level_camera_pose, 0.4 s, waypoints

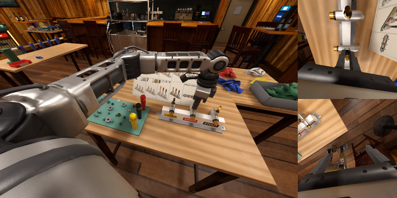R 423 150 35, 0 100 0, 82 0 -57, 110. L 219 337 328, 0 100 0, 48 0 87, 14. Base. Head 34 42. Camera 460, 0 67 74, 100 0 0
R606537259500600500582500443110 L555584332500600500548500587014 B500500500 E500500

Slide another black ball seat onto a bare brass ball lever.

L555584332500600500548500588029 E499500
